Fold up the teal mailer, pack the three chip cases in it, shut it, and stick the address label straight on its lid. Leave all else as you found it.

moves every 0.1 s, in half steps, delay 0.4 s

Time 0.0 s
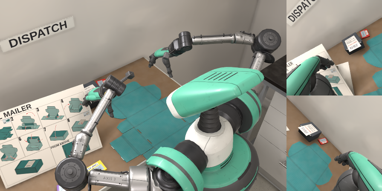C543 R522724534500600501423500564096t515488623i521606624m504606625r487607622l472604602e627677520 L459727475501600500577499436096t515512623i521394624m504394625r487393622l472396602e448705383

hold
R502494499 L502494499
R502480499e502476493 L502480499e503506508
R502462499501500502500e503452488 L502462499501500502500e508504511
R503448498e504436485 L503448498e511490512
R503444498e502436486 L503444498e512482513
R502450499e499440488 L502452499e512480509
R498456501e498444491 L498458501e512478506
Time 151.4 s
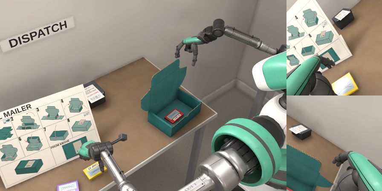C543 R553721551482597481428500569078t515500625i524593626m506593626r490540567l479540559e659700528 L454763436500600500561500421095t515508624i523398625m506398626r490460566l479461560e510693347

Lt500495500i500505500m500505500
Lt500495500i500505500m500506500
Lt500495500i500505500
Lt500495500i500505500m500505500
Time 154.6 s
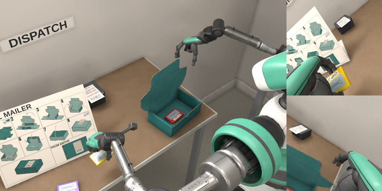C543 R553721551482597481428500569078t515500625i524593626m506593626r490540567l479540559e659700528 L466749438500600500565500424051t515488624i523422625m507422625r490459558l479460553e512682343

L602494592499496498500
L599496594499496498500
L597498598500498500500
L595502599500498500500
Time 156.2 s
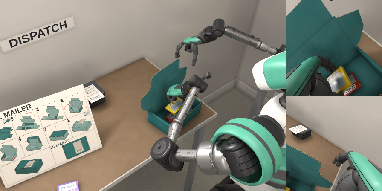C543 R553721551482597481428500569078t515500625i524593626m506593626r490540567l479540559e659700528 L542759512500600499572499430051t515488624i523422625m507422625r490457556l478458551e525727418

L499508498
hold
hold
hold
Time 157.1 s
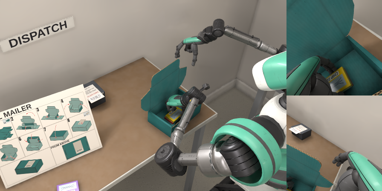C543 R553721551482597481428500569078t515500625i524593626m506593626r490540567l479540559e659700528 L542773512500600500572500430051t515489624i523422625m507422625r490457556l478458551e528731416

Lt500502500i500498500m500498500
Lt500502500i500497500m500498500
Lt500505500i500493500m500493500r500501501l500501501
Lt500509500i500488500m500488500r500501502
L500500500t500511500i500486500m500486500r500502506l501502505
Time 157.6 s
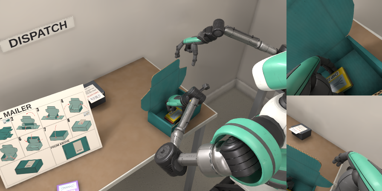C543 R553721551482597481428500569078t515500625i524593626m506593626r490540567l479540559e659700528 L542774512500600500572500430054t515490625i524421626m506421625r490457556l478458551e528731416

Lt500507500r500501504l501501504
Lr500503505l500500505
Lm500498500r500502503l500501504
Lr500501503l501501504
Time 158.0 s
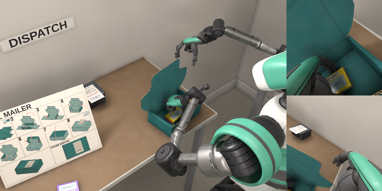C543 R553721551482597481428500569078t515500625i524593626m506593626r490540567l479540559e659700528 L542774512500600500572500430066t515495625i524414626m507414625r490458557l478459551e528731416

L502496499
L500490500r500499502
L500474500
L500454497
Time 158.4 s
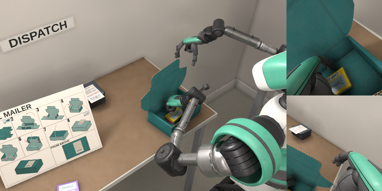C543 R553721551482597481428500569078t515500625i524593626m506593626r490540567l479540559e659700528 L542774512500600500572500430083t515502625i524404626m507405625r490461563l478460557e528731416

L496416491r500499501
L487388479e472468506
L468398446r500500501e457470475
L446428413497502500500e446480433
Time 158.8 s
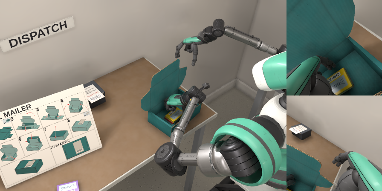C543 R553721551482597481428500569078t515500625i524593626m506593626r490540567l479540559e659700528 L542771512500600500572500430083t515502625i524404626m507404625r490460565l479461559e527731416

L428458392497504500500e443486398
L419478386499506498500e446484376
L416490385499506498500e454474360
L414496389500506500500e466460352
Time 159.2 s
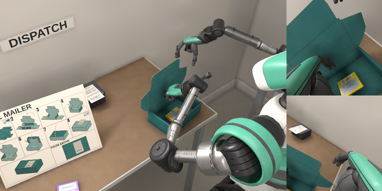C543 R553721551482596481428500569078t515500625i524593626m506593626r490540567l479540559e659700528 L539752507500600501572501430083t515502625i524404626m507404625r490460566l479461560e522726415

L412498391498508501500e476440349
L411502392497508500500e486418349
L408502394499508498500
L404502397500510500500
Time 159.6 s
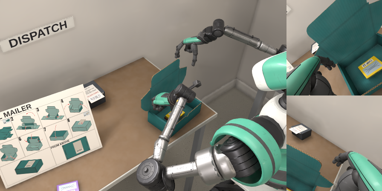C543 R553721551482597481428500569078t515500625i524593626m506593626r490540567l479540559e659700528 L523745484500600500569500428083t515502625i524404626m507404625r490460566l479461560e511722390

L403502398500512500500
L402502401500512500500
L399504406500512500500
L395504408500512500500e534402472
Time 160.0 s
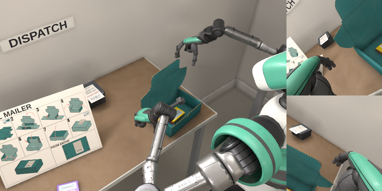C543 R553721551482596481428500569078t515500625i524593626m506593626r490540567l479540559e659700528 L505745461500600500565500424083t515502625i524404626m507404625r490460566l479461560e508705358

L392504410500514500500e525444484
L389506416500516500500
L385510421501518502500
L384516429500520500500
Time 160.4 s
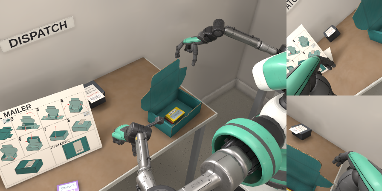C543 R553721551482597481428500569078t515500625i524593626m506593626r490540567l479540559e659700528 L487746442500600500558500419083t515502625i524404626m507404625r490460566l479461560e514674340

L380522441500522500500
L379532457500524500500
L394560481500524503500
L420582502500520503500
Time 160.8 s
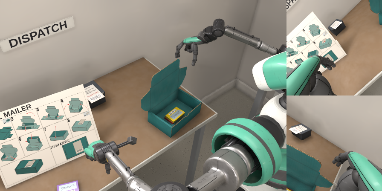C543 R553721551482597481428500569078t515500625i524593626m506593626r490540567l479540559e659700528 L461747422500600500548500412083t515502625i524404626m507404625r490460566l479461560e517668338

L456562508498512501500
hold
hold
hold
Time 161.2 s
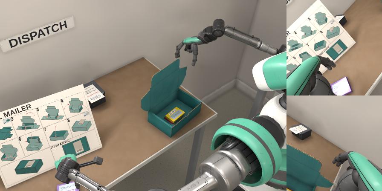C543 R553721551482597481428500569078t515500625i524593626m506593626r490540567l479540559e659700528 L436755412500600501533501406083t515502625i524404626m507404625r490460566l479461560e510688346

L502500499
hold
L498502501
hold
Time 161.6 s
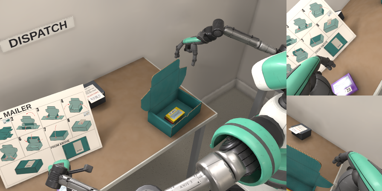C543 R553721551482597481428500569078t515500625i524593626m506593626r490540567l479540559e659700528 L430763413500600500528500404083t515502625i524404626m507404625r490460566l479461560e507698354

hold
hold
L495538496t500496500i500504500m500505500
L490574493
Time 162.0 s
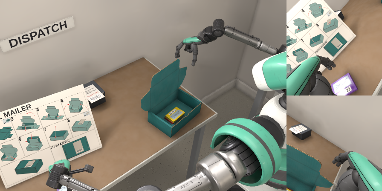C543 R553721551482597481428500569078t515500625i524593626m506593626r490540567l479540559e659700528 L430763413500600500528500404083t515502625i524404626m507404625r490460566l479461560e507697354

L492578496500502500500t500496500i500504500m500505500
L496554498t500496500i500504500m500505500
L500526500t500496500i500504500m500505500
Li500504500m500505500
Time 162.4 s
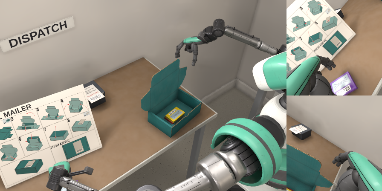C543 R553721551482597481428500569078t515500625i524593626m506593626r490540567l479540559e659700528 L430768412500600500528500404079t515500625i524406626m507406625r490460566l479461560e507699355

Lt500496500i500504500m500505500
L500504500t500496500i500504500m500505500
Lt500496500i500504500m500505500
Lt500495500i500504500m500505500
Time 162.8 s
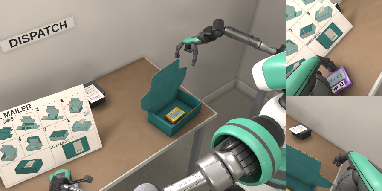C543 R553721551482597481428500569078t515500625i524593626m506593626r490540567l479540559e659700528 L429777412500600500527500404072t515497625i524410626m507411625r490460566l479461560e507705360

Lt500495500i500504500m500505500
Lt500495500i500504500m500505500
Lt500495500i500505500m500505500
L500502500t500494500m500505500
L500490500i500505500m500505500
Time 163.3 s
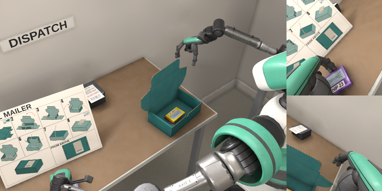C543 R553721551482597481428500569078t515500625i524593626m506593626r490540567l479540559e659700528 L429777412500600500527500404063t515495624i524417626m507417625r490460566l479461560e507706361

L500474500t500494500i500505500m500505500
L500440500t499500500i500505500m499500500
L502420499t500495500i500502500m500501500r500500499
L502440499t501489499i500503499m500504499r500500498l500500498
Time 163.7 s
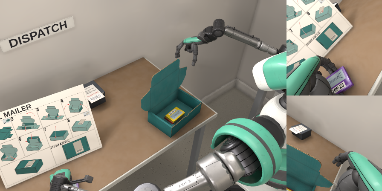C543 R553721551482597481428500569078t515500625i524593626m506593626r490540567l479540559e659700528 L429777412500600500527500404055t515492624i524421626m507422625r490460566l479461560e507706361

Lt502483499i499505499m500507498r500500497
Li499507499r500500497l501500497
Lt501484499i499509499m499509498r500500497
L504492499500498500500r500500497l501499497
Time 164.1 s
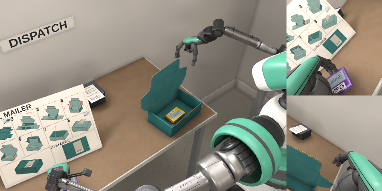C543 R553721551482597481428500569078t515500625i524593626m506593626r490540567l479540559e659700528 L429765412499600500527500404053t515491624i524423626m506423625r490460566l479461560e507700356

L525452497500490500500r500500497
L550414501500482500500
L584416523500476500500m500507498r500499497l500500498
L610444546500474500500
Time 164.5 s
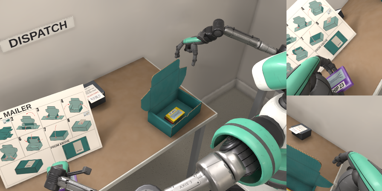C543 R553721551482597481428500569078t515500625i524593626m506593626r490540567l479540559e659700528 L429764412500600500527500404051t515489624i523423625m506423625r490460562l479461556e507699356

L618468563500476497500e528422467
L614480575500480497500t500483498r500499498l500499498e519458481
L610486583502482499500
L607488585502484499500
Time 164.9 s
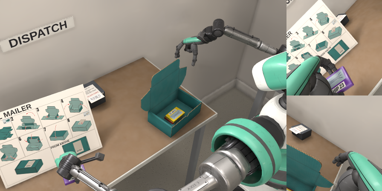C543 R553721551482597481428500569078t515500625i524593626m506593626r490540567l479540559e659700528 L438751414499600500538500408051t515490624i523423625m506424625r490460560l479460554e511684343

L605492586500484497500r499499499l500499499
L603490590500486497500
L600492593502486499500
L596494593502488499500
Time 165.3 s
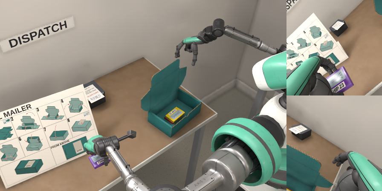C543 R553721551482597481428500569078t515500625i524593626m506593626r490540567l479540559e659700528 L466746431499600499553500415051t515489624i523423625m506423625r490459557l479459552e515672339

L595496596500490500500
L595496596500490500500
L597498598500490500500e492600628
L595500599500492500500
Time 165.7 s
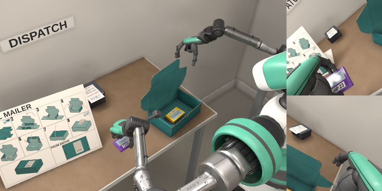C543 R553721551482597481428500569078t515500625i524593626m506593626r490540567l479540559e659700528 L488745450500600500561500421051t515489624i523423625m506423625r490458556l478458551e511686345

L594502602498494501500
L594504602500494500500
L593506600500494500500
L590510600501496502500
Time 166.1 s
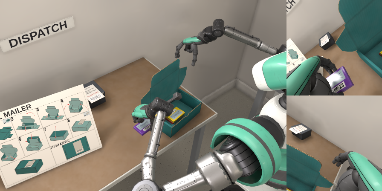C543 R553721551482597481428500569078t515500625i524593626m506593626r490540567l479540559e659700528 L505744468501600500567500425051t515489624i523423625m506423625r490458556l478458551e507711367

L589520601501498502500e549512618
L581536597500498500500
L559570573502498499500
L536598546
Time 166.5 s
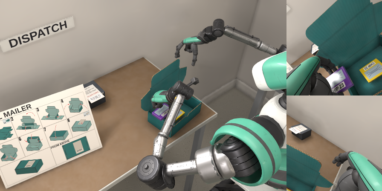C543 R553721551482597481428500569078t515500625i524593626m506593626r490540567l479540559e659700528 L526746492500600499571499429051t515489624i523423625m506423625r490458556l478458551e512723397

L516594518
L505568504
L499542498t502484499r500499499
L499524498e499502496
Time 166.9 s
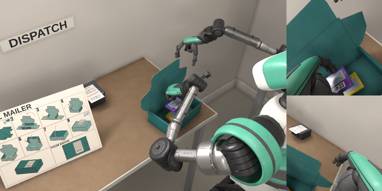C543 R553721551482597481428500569078t515500625i524593626m506593626r490540567l479540559e659700528 L541757511500600499572500431051t515489624i523423625m506423625r490458556l478458551e523726418

L499512498
hold
hold
hold
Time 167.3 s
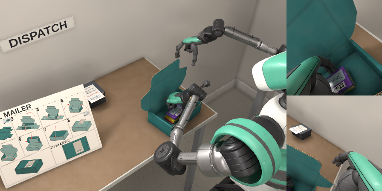C543 R553721551482597481428500569078t515500625i524593626m506593626r490540567l479540559e659700528 L542770512500600500572500431051t515490624i523423625m506423625r490458556l478458551e527730417

hold
L500498500
L500496500
hold
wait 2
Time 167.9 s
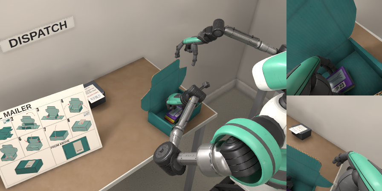C543 R553721551482597481428500569078t515500625i524593626m506593626r490540567l479540559e659700528 L542771512500600500572500430051t515490625i523423625m506424625r490457556l478458551e527730416

Lt500492500i500504500m500504500
Lt501500500i500501500m500501500
Lt500501500i500499500m500499500
Lt500501500i500498500m500498500
Lt500501500i500497500m500497500
Lt500502500i500497500m500497500
